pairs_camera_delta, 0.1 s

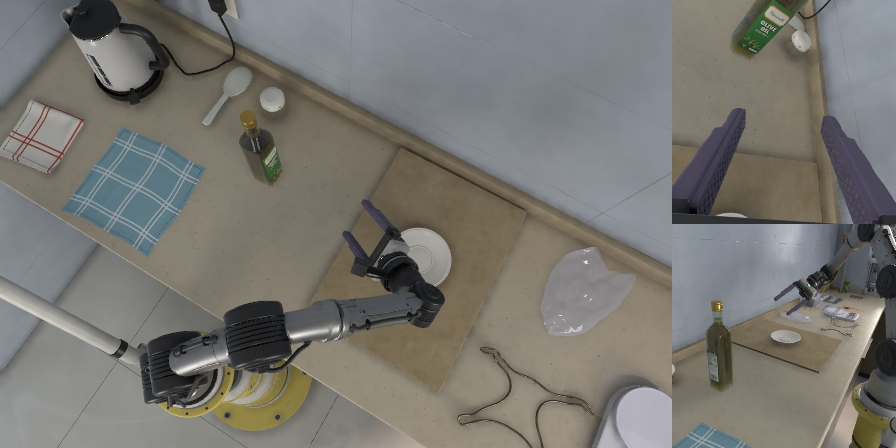R 43 -6 949, -41 -57 71, 48 -80 -37, 66. Camera 1138, -1 -29 -96

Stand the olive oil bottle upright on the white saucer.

position x=-49 y=-39 z=-5 rotation rx=-5.0 ry=-7.3 rz=+5.3 grip=+4
